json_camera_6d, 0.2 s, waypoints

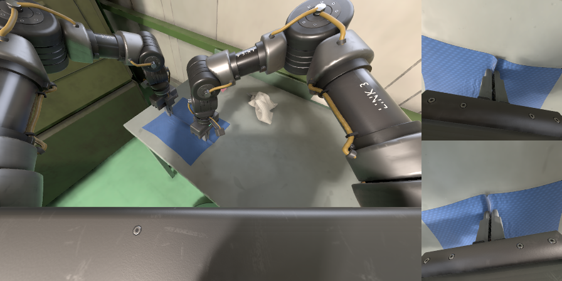R -21 -13 600, 0 53 85, -63 66 -41, 2. L -196 -133 675, 0 53 85, 63 -66 41, 2. Base. Head 0 58. Camera 514, 0 -53 -85
{"right": {"position": [-0.021, -0.013, 0.600], "rotation": [0.777, 0.535, -0.332, -0.630, 0.658, -0.412], "gripper": 0.002}, "left": {"position": [-0.196, -0.133, 0.675], "rotation": [-0.780, -0.533, 0.328, 0.626, -0.663, 0.412], "gripper": 0.002}, "base": [0.000, 0.000, 0.000], "head": [0.001, 1.012]}

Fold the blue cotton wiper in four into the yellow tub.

{"right": {"position": [-0.021, -0.027, 0.579], "rotation": [0.776, 0.534, -0.336, -0.631, 0.658, -0.411], "gripper": 0.000}, "left": {"position": [-0.197, -0.145, 0.655], "rotation": [-0.778, -0.530, 0.336, 0.628, -0.659, 0.414], "gripper": 0.004}, "base": [0.001, 0.000, -0.001], "head": [0.000, 1.012]}
